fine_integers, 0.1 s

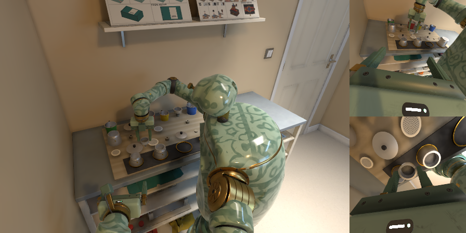R 432 -190 998, -1 0 -100, -99 -16 1, 48. L 401 181 1089, 16 -93 -32, -98 -17 2, 110. Base. Camera 202 594 1637, 8 -84 -53, -100 -10 0
43228,-19011,99805,23880,-20241,-117,4790,40092,18081,108944,15970,-13176,11279,11000,0,0,0

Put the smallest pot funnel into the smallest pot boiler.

45867,-14963,99058,23958,-20305,-73,3790,40082,18091,108944,15957,-13174,11289,11000,-7,2,1
